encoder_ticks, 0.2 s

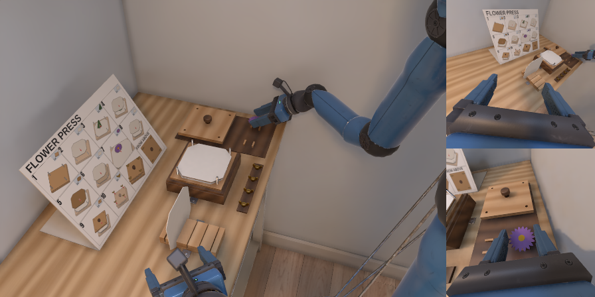R joints 53 7 73 54 -57 103, 500 -519 852, 82 4 -58, 5 -100 0, 53. L joints 26 -7 127 55 -91 125, 472 205 1073, 61 -61 -50, -71 -71 0, 94. Torso joints 759. Base. Camera 265 556 1757, 23 -68 -69, -95 -31 0
2648,2133,2884,2659,1402,3221,53,2348,1968,3494,2676,1014,3470,94,759,0,0,2048

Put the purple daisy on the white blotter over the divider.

2629,2100,3017,2609,1354,3325,50,2349,1968,3494,2676,1013,3470,94,759,0,0,2048
